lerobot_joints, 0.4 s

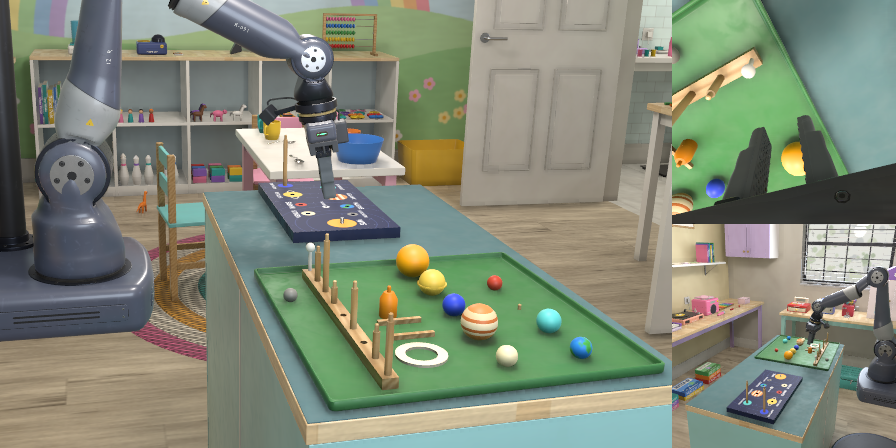R joints 4 19 98 -1 54 7, 472 -28 159, 16 -2 -99, 17 99 1, 26. Torso joints 447. Base. Camera 104 -1400 523, 26 92 -29, 97 -26 3
{"j1.pos": 3.6, "j2.pos": 18.7, "j3.pos": 97.9, "j4.pos": -0.8, "j5.pos": 53.9, "j6.pos": 6.8, "grip.pos": 23, "t1.pos": 447.3, "forward.pos": 0.0, "left.pos": 0.0, "turn_left.pos": 0.0}

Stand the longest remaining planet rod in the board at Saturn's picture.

{"j1.pos": 15.9, "j2.pos": 19.7, "j3.pos": 97.3, "j4.pos": -0.7, "j5.pos": 56.9, "j6.pos": 5.7, "grip.pos": 23, "t1.pos": 447.3, "forward.pos": 0.0, "left.pos": 0.1, "turn_left.pos": 0.0}
